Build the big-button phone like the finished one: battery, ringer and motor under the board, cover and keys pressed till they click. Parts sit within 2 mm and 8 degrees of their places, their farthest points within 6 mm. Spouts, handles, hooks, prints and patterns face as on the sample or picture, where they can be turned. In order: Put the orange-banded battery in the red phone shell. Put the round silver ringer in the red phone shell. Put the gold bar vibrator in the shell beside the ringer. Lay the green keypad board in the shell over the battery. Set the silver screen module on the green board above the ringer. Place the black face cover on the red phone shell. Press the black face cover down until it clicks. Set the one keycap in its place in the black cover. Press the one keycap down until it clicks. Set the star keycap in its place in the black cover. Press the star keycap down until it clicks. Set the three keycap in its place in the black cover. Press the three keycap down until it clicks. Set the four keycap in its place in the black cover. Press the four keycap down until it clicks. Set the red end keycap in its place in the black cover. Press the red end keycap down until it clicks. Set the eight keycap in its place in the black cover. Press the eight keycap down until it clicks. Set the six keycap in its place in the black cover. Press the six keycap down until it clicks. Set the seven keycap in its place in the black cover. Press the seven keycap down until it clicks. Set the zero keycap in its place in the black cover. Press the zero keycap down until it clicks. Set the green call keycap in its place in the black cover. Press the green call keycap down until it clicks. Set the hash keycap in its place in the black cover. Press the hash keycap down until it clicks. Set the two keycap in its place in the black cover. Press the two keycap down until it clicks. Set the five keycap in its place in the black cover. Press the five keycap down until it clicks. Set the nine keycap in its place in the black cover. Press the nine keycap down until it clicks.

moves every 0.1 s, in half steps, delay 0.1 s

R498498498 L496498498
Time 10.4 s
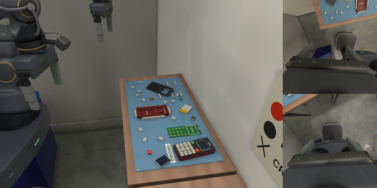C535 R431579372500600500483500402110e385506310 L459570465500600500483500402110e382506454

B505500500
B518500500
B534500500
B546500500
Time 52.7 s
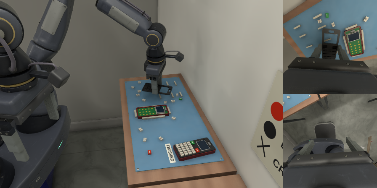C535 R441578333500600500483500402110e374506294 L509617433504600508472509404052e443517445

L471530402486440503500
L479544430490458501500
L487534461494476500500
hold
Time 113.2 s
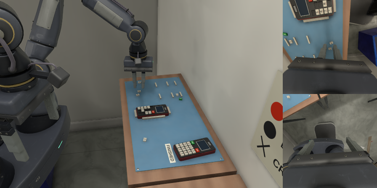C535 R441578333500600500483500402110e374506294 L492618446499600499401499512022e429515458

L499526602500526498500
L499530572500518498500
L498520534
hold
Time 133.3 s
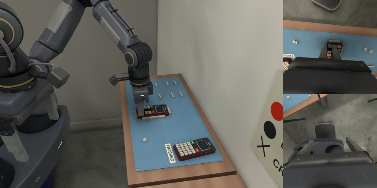C535 R441578333500600500483500402110e374506294 L493625408500600500488500599018e447525457

hold
L498494500
L498490498498500500500
L497492486496500500500
L498498476492500499500
L497508480
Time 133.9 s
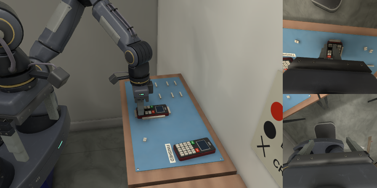C535 R441578333500600500483500402110e374506294 L493624407500600499488501599018e447525457

L499516492
L498524500
L498536500
L498536500
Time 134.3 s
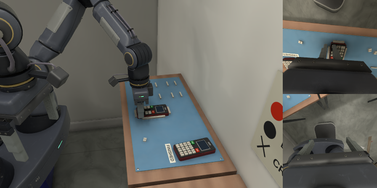C535 R440578333500600500483500402110e374506294 L493625405501600497488503599018e448526457

hold
hold
hold
L498506500
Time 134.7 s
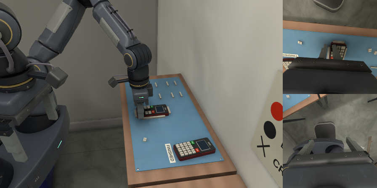C535 R440578333500600500483500402110e374506294 L493625405501600498488502599018e449526456

L498482498496496502500
L499470482496478500500
L501468462498454498500
L505478438502422500500
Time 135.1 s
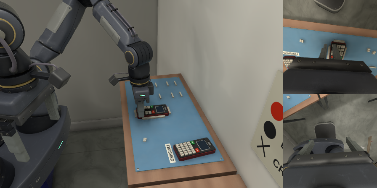C535 R441579333500600500483500402110e374506294 L493624404500600497486503599018e447525456

L508488420502398502500e533498438
L509496410502386502500e539502429
L506506416502388502500e535504426
L505516430502406502500e531508432
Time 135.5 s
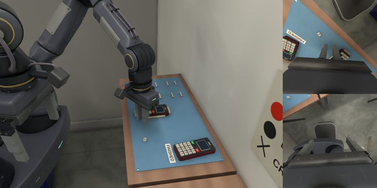C535 R441578333500600500483500402110e374506294 L495620389501600499426501567018e453524444

L504526450502432500500e526514448
L502520472500462500500e516510471
hold
hold
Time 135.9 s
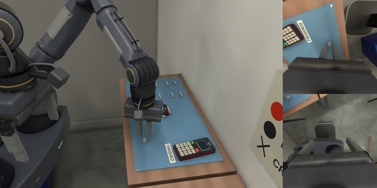C535 R441578333500600500483500402110e374506294 L496624377500600500403500523018e458525433

hold
L498500502500500500500
hold
L498506502
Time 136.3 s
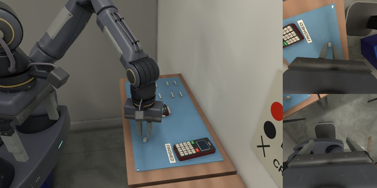C535 R441578333500600500483500402110e374506294 L496624377500600500402500521018e458525433

L500516500
L500524500
L500522500
L498512502
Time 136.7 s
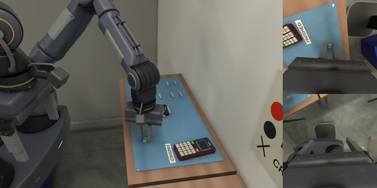C535 R441578333500600500483500402110e374506294 L496628377500600500402500522018e459527432

L498504502
hold
hold
L498500500500500500489
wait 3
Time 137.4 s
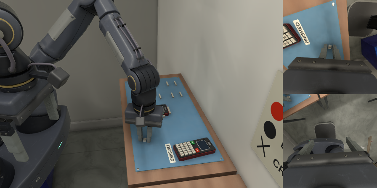C535 R441578333500600500483500402110e374506294 L496629377500600500402500522018e460527432

hold
hold
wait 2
L498472500
L498450500
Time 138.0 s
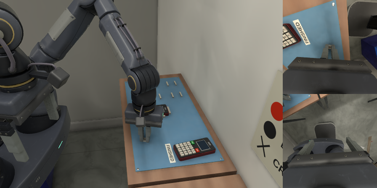C535 R441578333500600500483500402110e374506294 L496629377500600500402500522009e460527432

L498454502500494498500
L500476506500484500500
L501490512500468500500
L501494518500452500500
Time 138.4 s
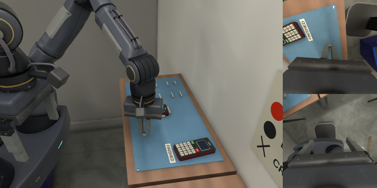C535 R441578333500600500483500402110e374506294 L496622378500600500401500517009e456524433

L500494524500434500500
L502492530500418500500
L503492534500406500500
L503494536500398500500
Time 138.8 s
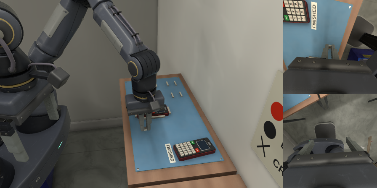C535 R441578333500600500483500402110e374506294 L497620382500600500404500472009e453521433

L503494540500392500500
L503496540500392500500
L503496538500392500500
L505498540500390500500
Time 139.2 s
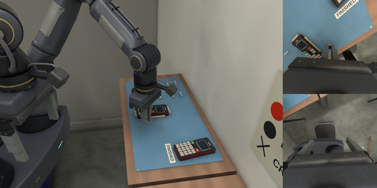C535 R441578333500600500483500402110e374506294 L498619390500600500448500415009e448517433

L503498538500392500500
L503500540500390500500e488492501
L503500538500392500500
L505502540500392500500
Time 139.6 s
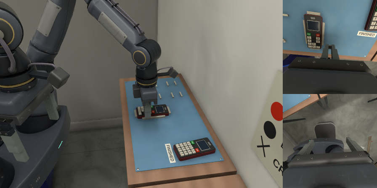C535 R441578333500600500483500402110e374506294 L499619398500600500524500403009e445515432

L503502538500390500500
L503504538500390500500
L503504536500400500500
L504504532500410500500
